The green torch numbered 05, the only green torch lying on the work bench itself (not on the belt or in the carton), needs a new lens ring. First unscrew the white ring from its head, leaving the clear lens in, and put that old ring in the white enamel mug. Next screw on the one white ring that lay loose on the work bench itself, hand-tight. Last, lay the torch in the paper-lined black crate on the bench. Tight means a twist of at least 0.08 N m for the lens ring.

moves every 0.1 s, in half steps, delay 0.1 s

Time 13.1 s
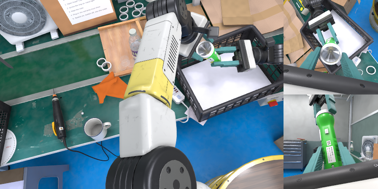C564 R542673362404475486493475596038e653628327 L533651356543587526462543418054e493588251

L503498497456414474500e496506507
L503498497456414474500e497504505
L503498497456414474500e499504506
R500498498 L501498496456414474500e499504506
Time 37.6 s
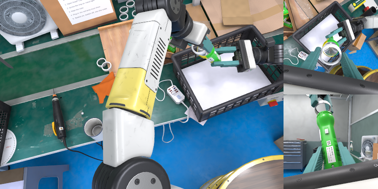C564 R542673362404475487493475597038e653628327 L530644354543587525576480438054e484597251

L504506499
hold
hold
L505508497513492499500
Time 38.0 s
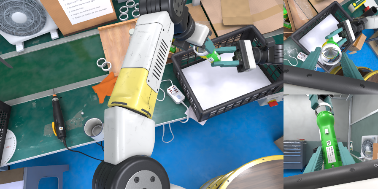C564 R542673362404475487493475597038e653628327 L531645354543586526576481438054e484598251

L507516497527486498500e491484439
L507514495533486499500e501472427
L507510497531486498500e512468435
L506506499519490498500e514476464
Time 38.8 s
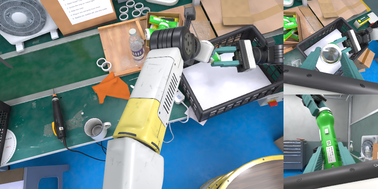C564 R542673362404475487493476597038e653628327 L533649356540577549582493444054e486590236

L503502505475512501500
L503506503471514502500
L506506501473514502500
L505506497483508503500
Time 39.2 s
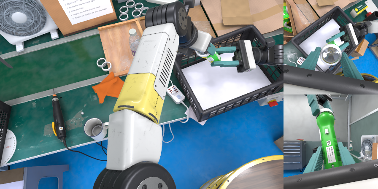C564 R542673362404475488494476597038e653628326 L533650357544585528576481438054e487594251

L505506495
hold
L501502496
hold
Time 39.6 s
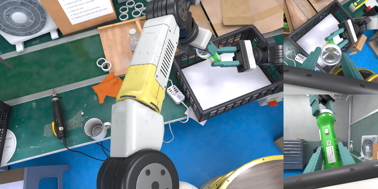C564 R542673362404475487493475597038e653628327 L534651357544586526576480438054e487594252

hold
L501500496518536512500
L501500496536574522500
L500502498544586526500e465550519
L502502498544588526500e467552522
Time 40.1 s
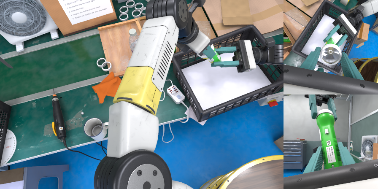C564 R542673362404475487493475597038e653628327 L534651356543586526542506410054e483600253

L502502498544588526500e471550522
L502502498544588526500e475550523
L500502498544588526500e477550524
L500502498544588526500e480550524
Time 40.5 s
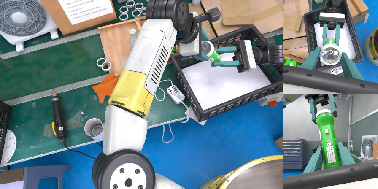C564 R542673362404475487493475597038e653628327 L534651356544586525474539411054e477610257

L502502498544588526500e482550525
L502502498544588526500e487548524
L502500498544588526500e489546524
L502500498544588526500e491546525
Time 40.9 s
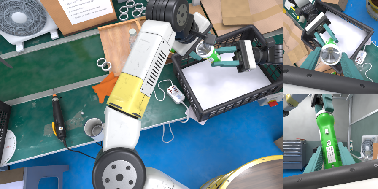C564 R542673362404475487493475597038e653628327 L534651356543586525421550464054e474620261

L502502498544588526500e493544525
L502502498544586526500e497522514
L502500498544586526500e500514510
L502498498544588526500e501506506
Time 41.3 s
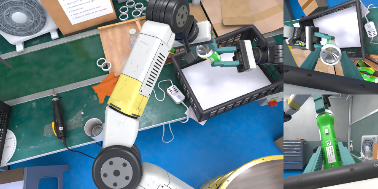C564 R542673362404475487493475597038e653628327 L534651356543587526413533537054e472625264

L502500498544588526500e503504507
L502500498544586526500e501504504
L502500498544586526500e502500502
L500500498544588526500e501504504
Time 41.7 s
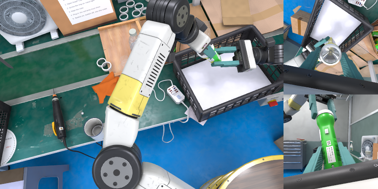C564 R542673362404475487493475597038e653628327 L534651356543587526455496589054e472625263

L500500498544586526500e501500504
L503500497542586525500e501502504
L503498497544586526500e503500505
L502500498544588526500e502506509
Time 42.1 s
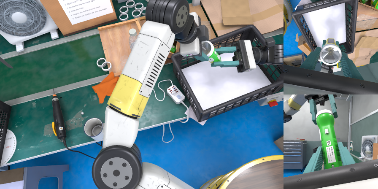C564 R542673362404475487493475597038e653628327 L533651356543586526522462590054e472625263

R500498498500500500500 L502500498542588525500e502506509
L502500498542586525500e503500505
L501498496544586526500e501504504
L501498496544586526500e502500502
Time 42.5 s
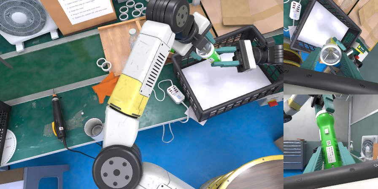C564 R542673362404475487493475597038e653628327 L534651356543586526577450539054e472626264

L500500498542586525500e502508509
L502498498540580523500
L501496496525550516500
L499492496
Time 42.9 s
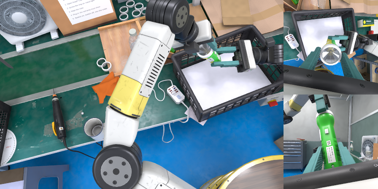C564 R542673362404475486493475597038e653628327 L534651356543586526590461480054e472628265

L499494496500502500500
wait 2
L499496496500500500510
L499496496500500500509
hold
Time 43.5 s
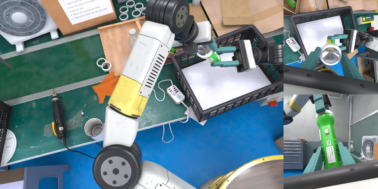C564 R542672362404475486493475597038e652628327 L533651356543586526590462479054e472628265

hold
hold
hold
L502498498497494497500
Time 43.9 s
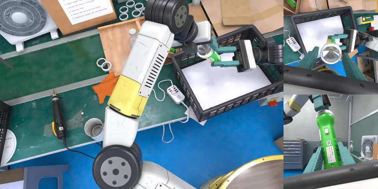C564 R542673362404475487493475597038e653628327 L533651356543586526590461479063e472628265

L502498498482464490500
L502500498465432480500
L502498498460418477500
L500500498458416475500
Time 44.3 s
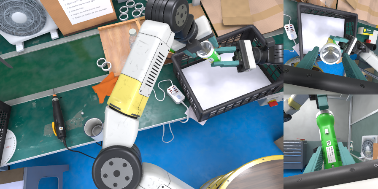C564 R542673362404475487493475597038e653628327 L533651356543587525583451527063e473622262

L503500497458418475500
L501500496458418477500
L500498498458416477500e514466491
L502498498460416475500
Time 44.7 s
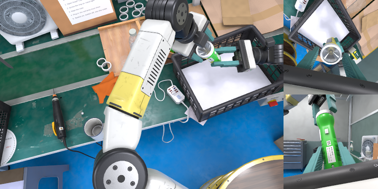C564 R542673362404475487493475597038e653628327 L533651356543587525536458583063e476614258

L502500498460416475500
L502500498458416477500
L500498498458416477500
L500498498458416475500
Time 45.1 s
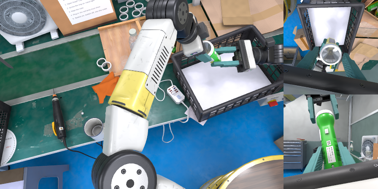C564 R542673362404475487493475597038e653628327 L533651356543587526470487594063e480604255

L503498497458418475500
L502498498458418475500
L502498498458416475500
L501500496462422478500
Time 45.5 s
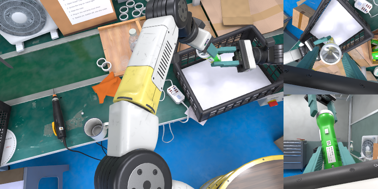C564 R542673362404475487493475597038e653628327 L534651356544586525420524555063e486596252

L500500498476454487500
L500498498493486496500
L500498498500498500500
L503498497500500500486
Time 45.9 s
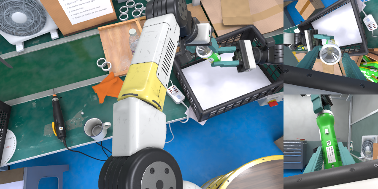C564 R542673362404475487493475597038e653628327 L533651356543587525412534534063e489593252

hold
hold
hold
hold
hold
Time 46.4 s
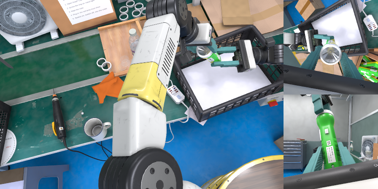C564 R542673362404475487493475597038e653628327 L534651356543587525412534534054e489593252

L500498498504506501500
L500498498520538510495
L501500496536572522500
L500500498544586526500
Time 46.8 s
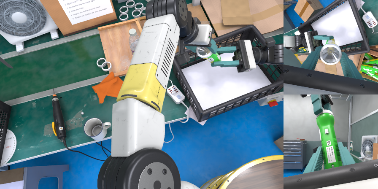C564 R542673362404475487493475597038e653628327 L534651356543587525420524554054e485597253

L500500498546588526500
L500498498544588526500
L500498498544588526500
L502500498546590526500
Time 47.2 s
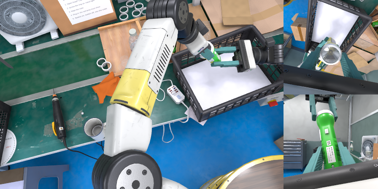C564 R542673362404475487493475597038e653628327 L534651356543587525473486595054e479607256

L502500498546590526500
L502498498544588526500
L500498498544588526500
L501500496544588524500
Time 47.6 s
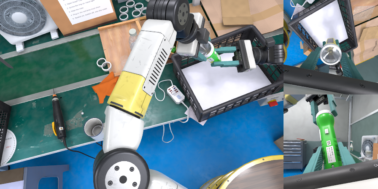C564 R542673362404475487493475597038e653628327 L534651356543587525543456579054e475617260

L501500496546590524500
L502500498546592526500
L502500498542586525500
R500498498498496500500 L503498497527552516500
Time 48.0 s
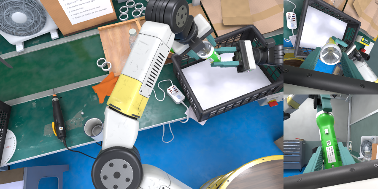C564 R542673362404475488495474597039e653628326 L533651356543586525586452517055e472626264

L503498497511518506500
R501498496
L502500498500504500493
L502500498500502500504
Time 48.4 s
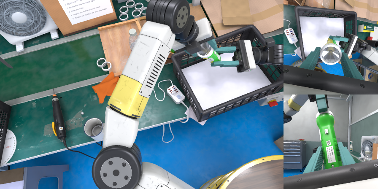C564 R542673362404475487494475597038e653628327 L534651356543586526589455500055e472626264

hold
hold
L500498498507514504500
L502498498513524507500
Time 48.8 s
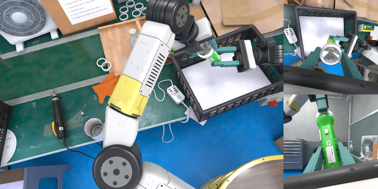C564 R542673362404475487493475597038e653628327 L534651356543586525590456499055e472627264

L502498498509518506500
hold
L503500497502502500500
L503500497502502500504
